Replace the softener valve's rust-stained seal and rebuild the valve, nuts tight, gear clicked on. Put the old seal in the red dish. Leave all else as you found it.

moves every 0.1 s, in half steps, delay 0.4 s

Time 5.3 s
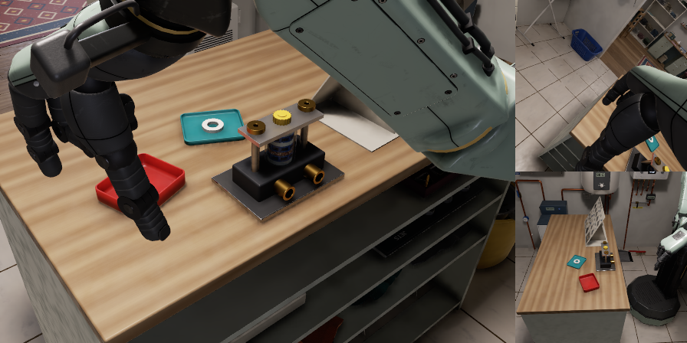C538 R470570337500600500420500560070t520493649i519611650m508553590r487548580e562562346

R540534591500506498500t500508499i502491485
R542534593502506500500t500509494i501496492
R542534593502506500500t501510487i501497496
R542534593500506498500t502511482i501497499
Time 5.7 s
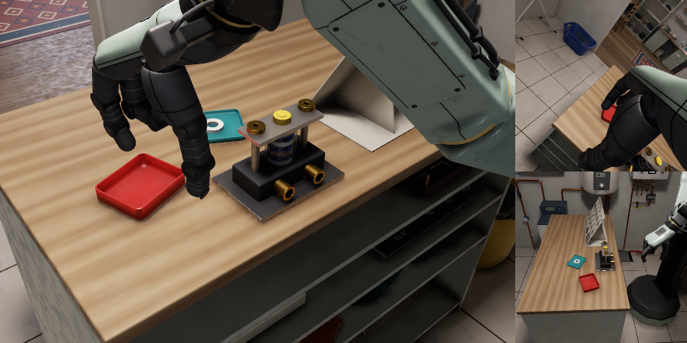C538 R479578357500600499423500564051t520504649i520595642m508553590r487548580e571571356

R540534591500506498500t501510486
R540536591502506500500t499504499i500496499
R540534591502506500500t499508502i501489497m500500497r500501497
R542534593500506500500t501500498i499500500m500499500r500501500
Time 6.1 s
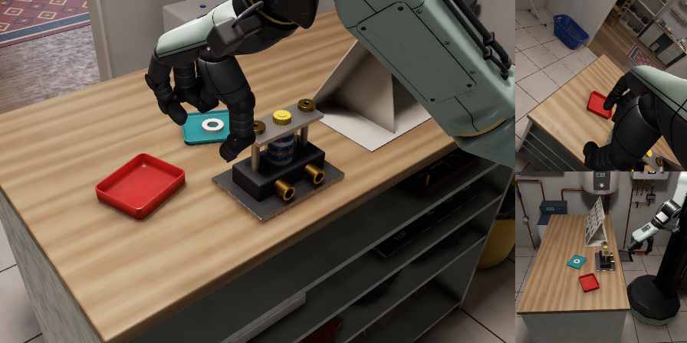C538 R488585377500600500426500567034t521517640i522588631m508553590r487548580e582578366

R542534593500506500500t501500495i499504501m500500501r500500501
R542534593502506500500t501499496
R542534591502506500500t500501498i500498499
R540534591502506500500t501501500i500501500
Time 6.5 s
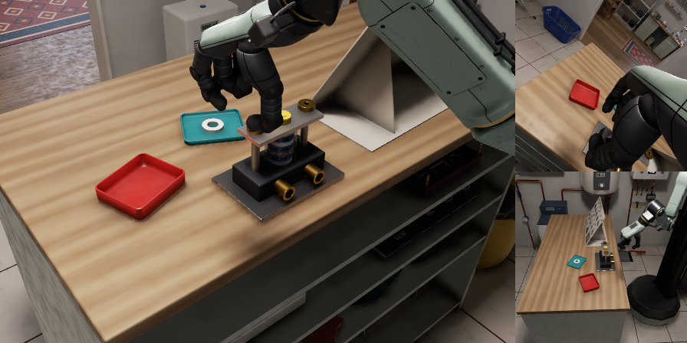C538 R497593397500600499428500570021t521527633i523580629m508553588r487549578e592583373

R540534591502506500500i500501500
R542534591502506500500
R539532586502506500500
R535528577502506500500
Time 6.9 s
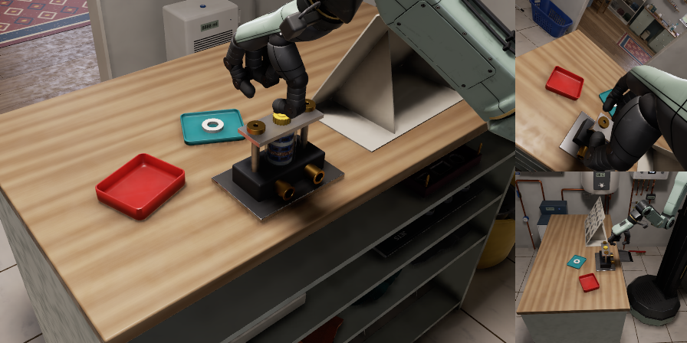C538 R506600418500600499431501573023t522527628i523584630m508553590r487548580e601585378

R526522558
R518514538500504498500
R507506518
R501500504502500500500
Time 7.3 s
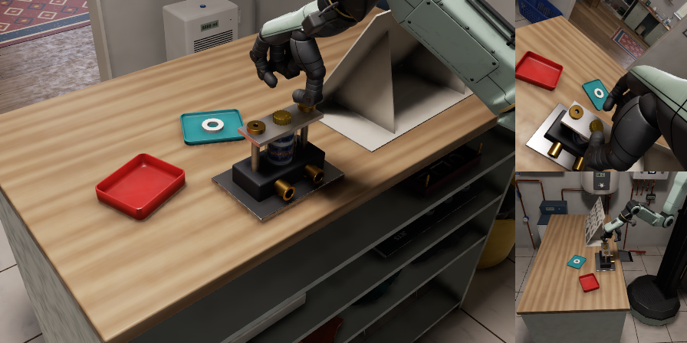C538 R515608437500600499435500576024t523527629i522586630m508553590r487548580e607586381

R500500500
hold
R500502500
R496510499
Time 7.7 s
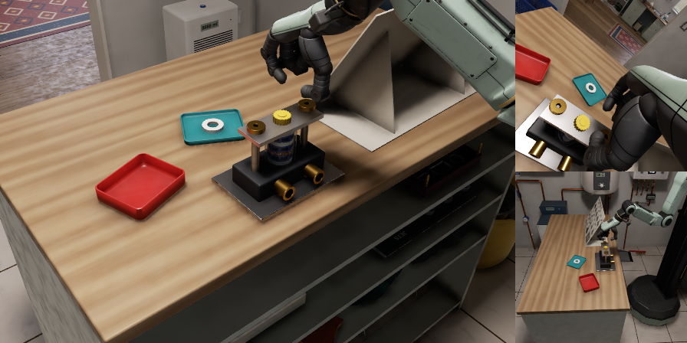C538 R518610444500600499436501577024t523527629i522586630m508553590r487548580e608586383

R490522500500502500500
R486536501
R483544503500502500500
R485550503
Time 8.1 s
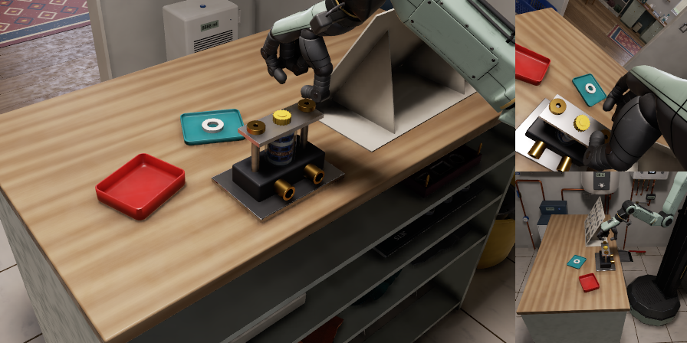C538 R518611445500600500436500577024t523527629i522586630m508553590r487548580e608587382

R489550502
R496540499
R500526500502502502500
hold
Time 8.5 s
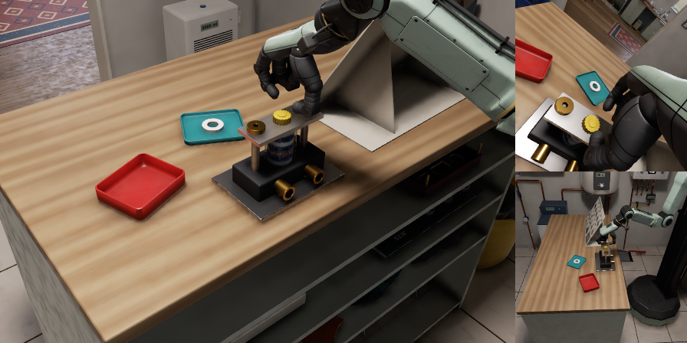C538 R515619445500600500437501578024t523527629i522586630m508553590r487548580e608586382

R502510498
Rt499499501i499500502
hold
hold
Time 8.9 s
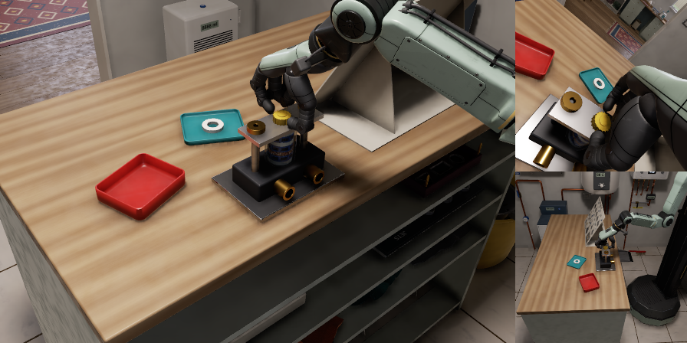C538 R514626445500600500437500578024t523527628i523585629m508553590r487548580e609587382

R502506498i499501502
R502502498t500501500i500499501
Rt500505500i500496501
R500502500i500495500
Rt500504500i501495500
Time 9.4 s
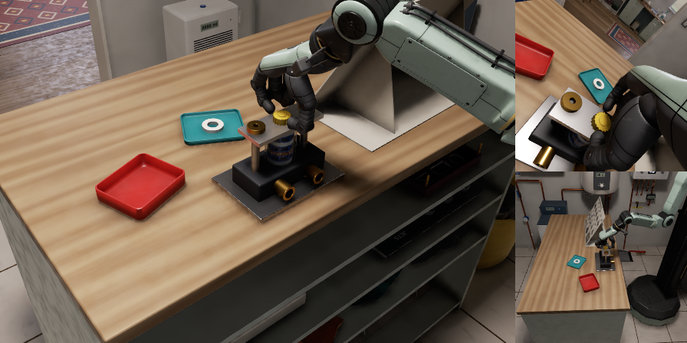C538 R514625445499600501438499578023t522527628i522585630m508553590r487548580e609587381

Rt500498500i501495500
Ri500496501
Ri500496501
Ri500495500
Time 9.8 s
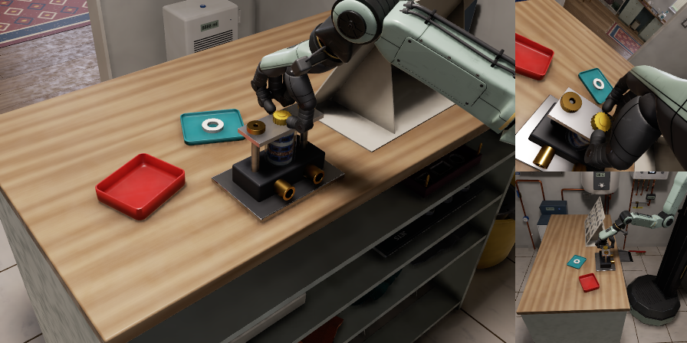C538 R514625445499600500438499578019t522530629i523582630m508553590r487548580e609587381

R502502498i501495500
Ri500499500
Rt501508498i501494497m500500498r500500498
Rt501516495i502487493m500499496r500500496
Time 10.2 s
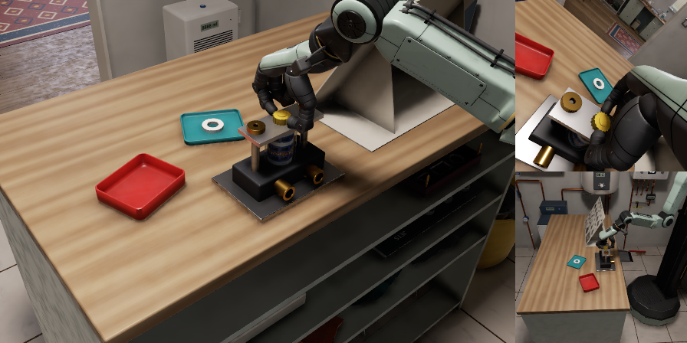C538 R514625445499600500438499578018t522528629i523577630m508553590r487548580e609587381

Rt502520492i504482490
Rt502517493m500500496r500500496
Rt501519493i503480490m500500496r500500497
Ri501479489m500500496r500500497
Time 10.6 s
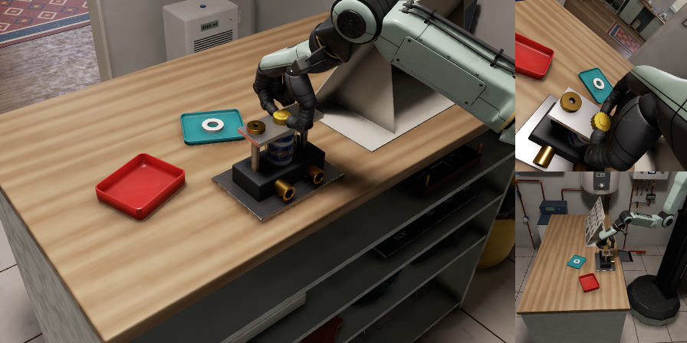C538 R514625445499600500438499578014t522531628i524574630m508553589r487548579e609587381

Rt500518492m500500496r500501497
hold
Rt504518491m500500496r500501497
hold
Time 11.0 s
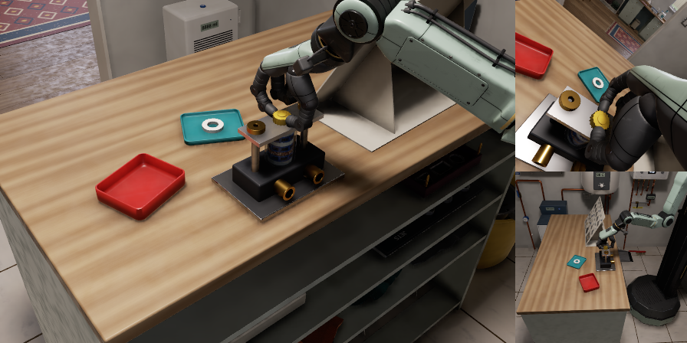C538 R514625446499600500438499578011t524533629i530575631m508552583r487548574e609587381

R500496502m500501497r500501497
R500488500
R500480500
R500474500m500501499r500501499
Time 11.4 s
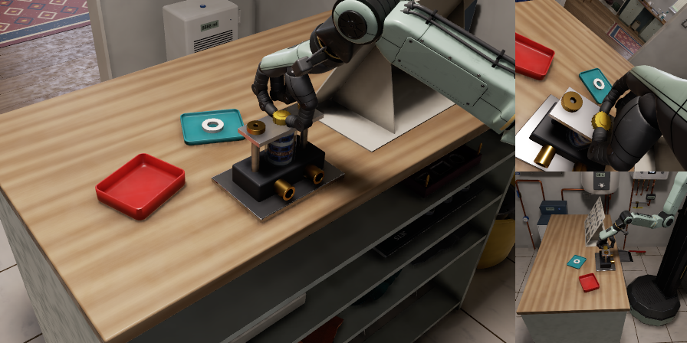C538 R514625445499600501437499578011t521534629i525575631m508552578r487550570e609587381

R500478500
R498482500
hold
R500498500
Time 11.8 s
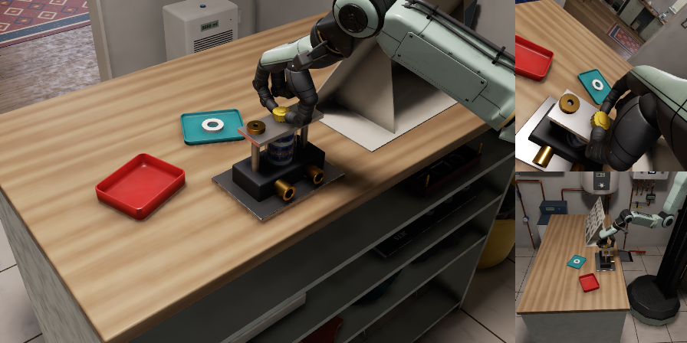C538 R514623445499600500437499578011t524534629i525575631m508553576r487550568e609587381

hold
hold
R496486497
R488476490498500498500
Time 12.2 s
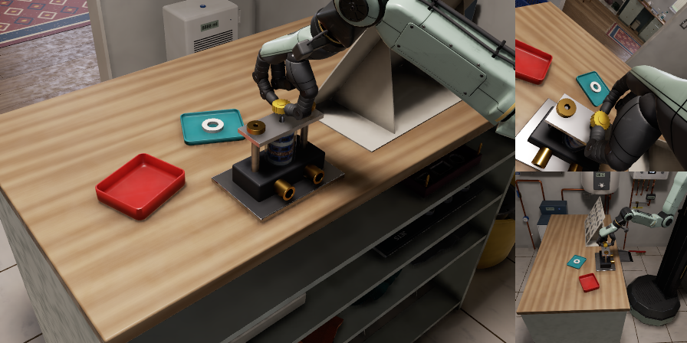C538 R514620445500600500438499578012t525534629i525575631m508554576r487551567e608586382

R465480467
R443492447
R429502432
R426512428500502500500t499517492
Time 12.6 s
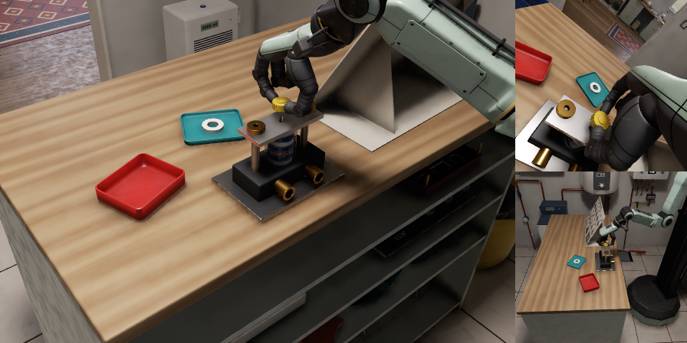C538 R513618445500600500438500578012t525534629i525575631m508554576r487551567e607586382

R425526430
R429538432
R433548435
R434554437500500502500
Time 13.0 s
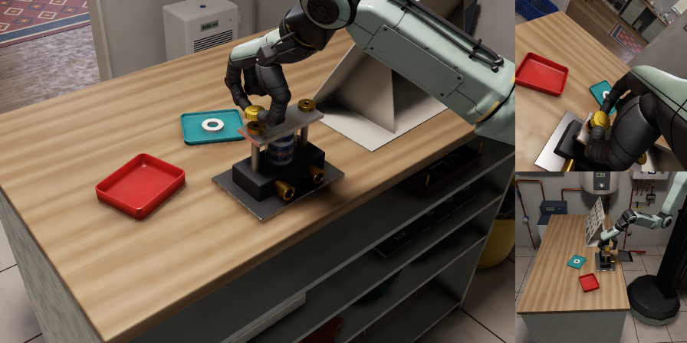C538 R503616434501600500438501578012t525534629i525575631m508554576r487551567e600585382

R436556438
R436556436
R436556438500502502500
R436554440
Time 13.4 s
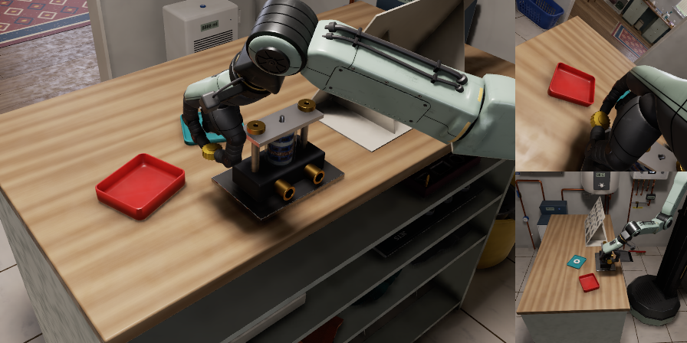C538 R485626418501600500438501579012t524534629i525575631m508554576r487551567e591582379

R443548447
R451542455
R458538460i503478487
R467536468
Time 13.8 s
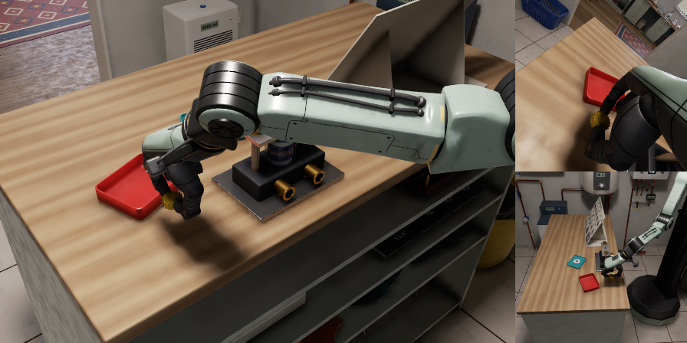C538 R471638403501600500439501580012t524534629i525575631m508554576r487551567e580577376

R474534477
R477532480
R482532485
R491534492
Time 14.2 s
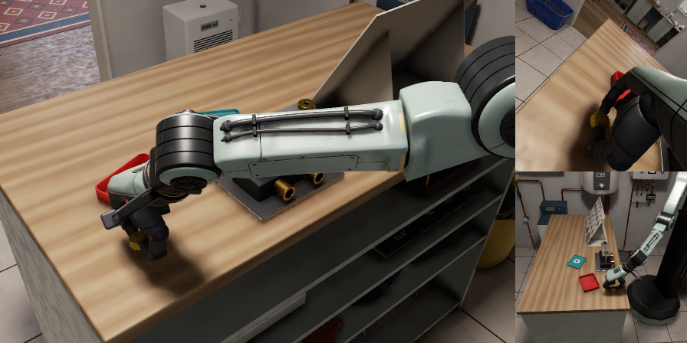C538 R460647393501600500439500579012t524534629i527575632m508554576r487551567e567570372

R498526498
hold
R502504500500502500500t502509496i499487493
Rt501500500i500499500
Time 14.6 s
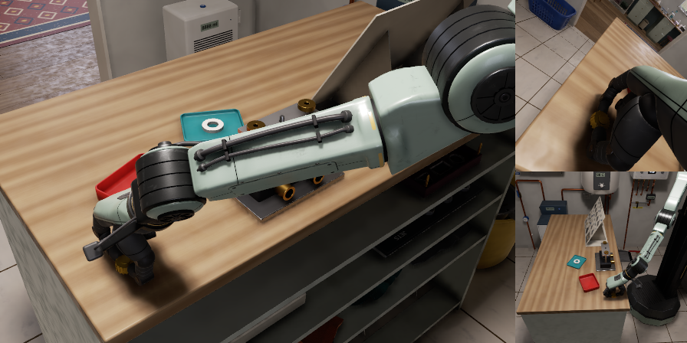C538 R456655389501600500439500579011t522534629i529575632m508554576r487551567e556561370

Rt500499500i500501500
hold
Rt499499499i500501500
Rt500499499
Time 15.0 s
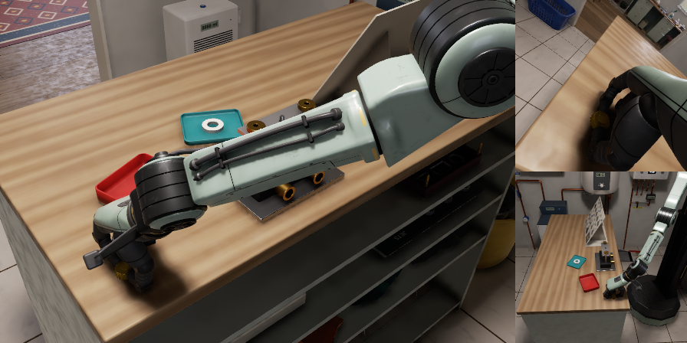C538 R456657389500600500440500580012t522534629i529575632m508554576r487551567e552556369

Rt500495501i500505501m500500501r500500501
Rt500492500i498511500m500499506r500498506
Rt500493500i495512500m500498509
Rt500495499i493509499m500498509r500499507
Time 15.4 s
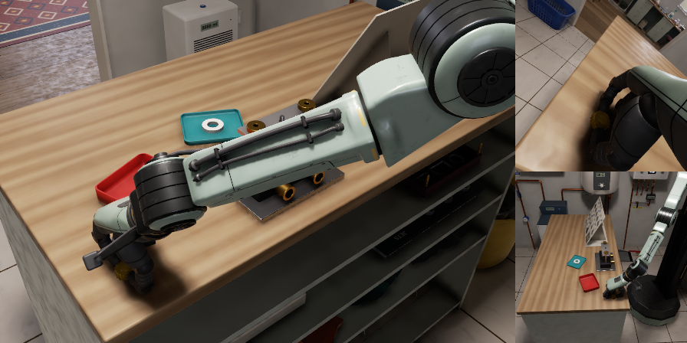C538 R456657389500600500440500580014t522532629i529577631m508554576r487551567e552556369

Rt500500499i494505500m500500507r500499506
Rt500503500i495502500r500499505
Rt500504500i497500501m500501503r500499503
Ri497499501r500500502
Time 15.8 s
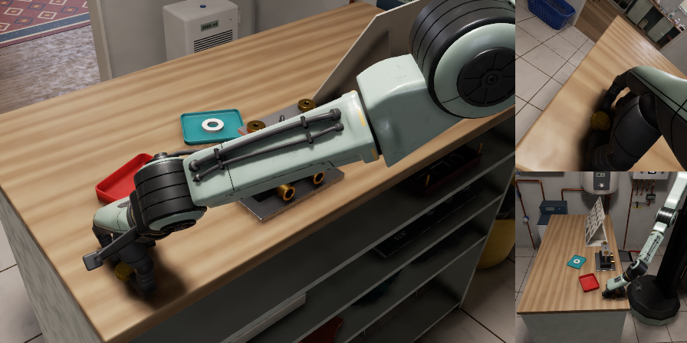C538 R456657389500600500440500580025t522525629i527585630m508553581r487549572e552556369

hold
Rt500499500i497501500
R502496502t500497500i497502500
R502484502
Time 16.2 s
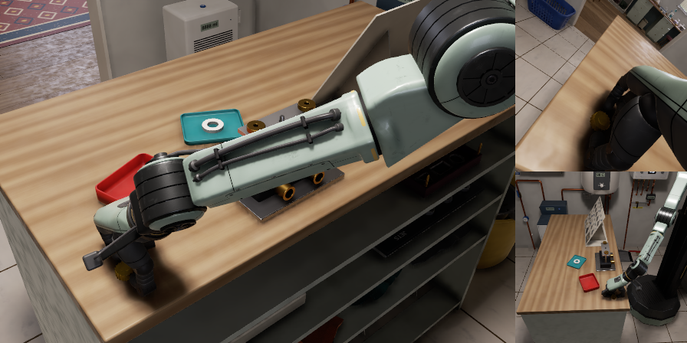C538 R456657389500600500440500580025t522526629i522588630m508553589r487548579e552556369

R500466500i498500500
R502448500i500499500
R502450500i500498500
R500462500
R498478500
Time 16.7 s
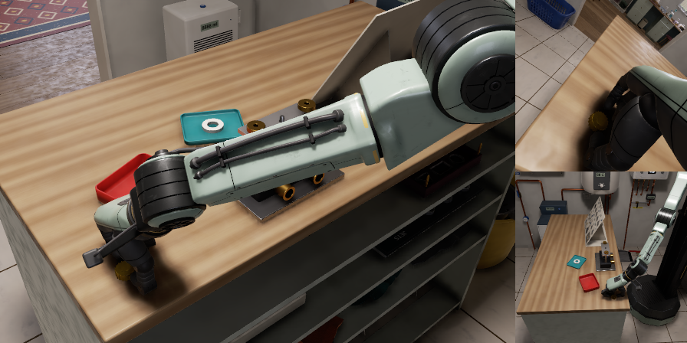C538 R456656389500600500440500580027t522525629i522590631m508553589r487548580e554559369

hold
R500500500
hold
hold
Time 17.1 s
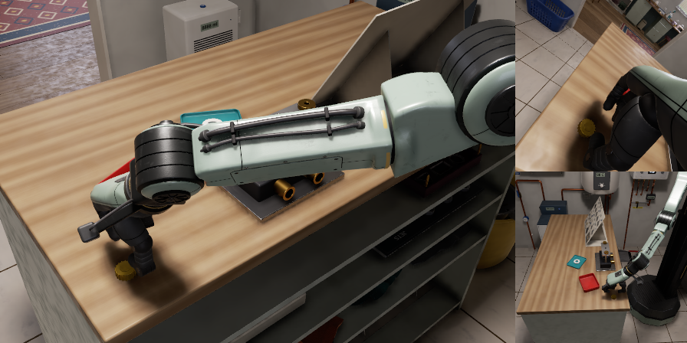C538 R456646389500600500440500580027t522525629i522588631m508553589r487548580e561565370

Rt500499502i500502503m500500502
Rt501493511i500510513m499501516
Rt502480519i503524519m498514540
Rt500469516i504531513m499549553
Rt500471507i508523504m501562540
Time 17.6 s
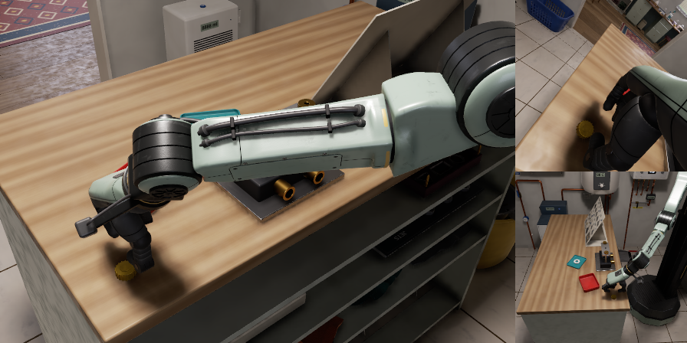C538 R456645389500600500440500580027t522525629i522588631m508553590r487548580e561565369

Rt496483500m502554517
Ri504503500m502530503
hold
hold
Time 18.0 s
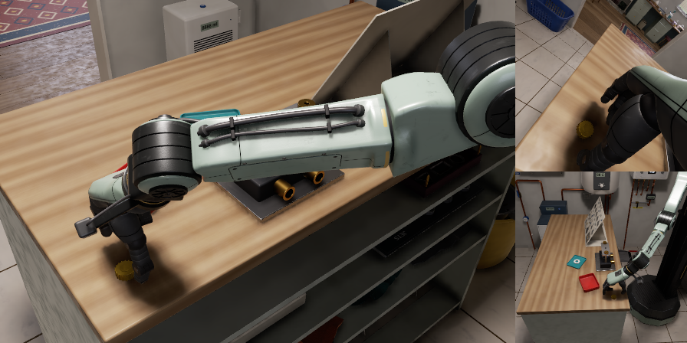C538 R456645389500600500440500580085t523498649i525619650m506583642r487548580e561565369

R500490500
R502476500t500504501i501500500m500500499
R514462513500506500500t500508501i501497500m500496499
R535452531500518500500t500510501i500494500m500493500
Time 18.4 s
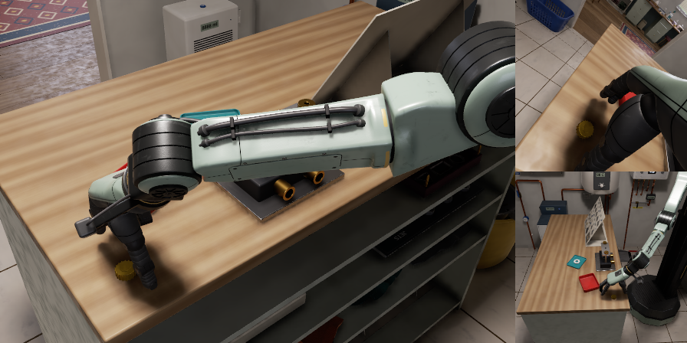C538 R456645389500600500440500580116t520487648i530624650m508626650r487548580e561565369

R550450548500528500500t500510500i500492499m500490500
R563452558500534500500t500510500i500492499m500489500
R568454563500536500500t500511500i500492499m500489500
R568456563500538498500t500511500i500492500m500490500
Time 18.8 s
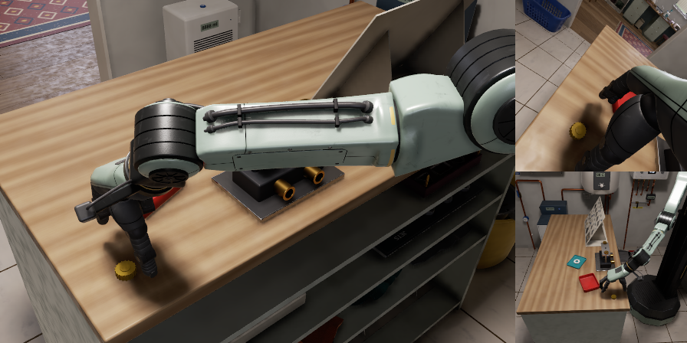C538 R458639391500600500443500582109t520493649i531620651m508623650r487548580e563567370

R566456563500538498500t500511500i500490500m500490500
R566454563500538498500t500511500i500490500m500489500
R568456563501538496500t500509500i500489500m500489500
R568454563500538498500t500509500i500490500m500489500
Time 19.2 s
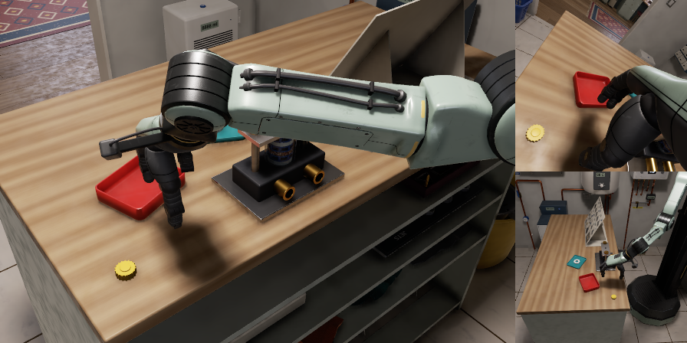C538 R472628404499600500465500594084t520507649i531609650m508610650r487548580e572573373

R568460563500536498500t500508500i500489500m500489500
R569468565500536498500t500503500i500494500m500494500
R569478567500538498500t500507499i500495500m500496499r500500499
R571492568500538498500t500499500i500499500m500499500r500500501
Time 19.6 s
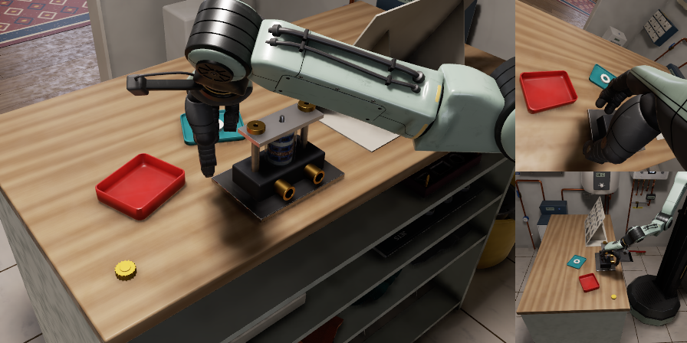C538 R486618417499600500493500600057t520520649i531596650m508596650r487548580e577576376

R573502568501538496500t500502500i500496500m500497500r500500501
R575508570500538498500t500507499i500496500m500496500r500500499
R573510568500536498500t501521495i499489498m499490497r500500496
R568510563500534498500t500501500i500499500m500499500r500500499
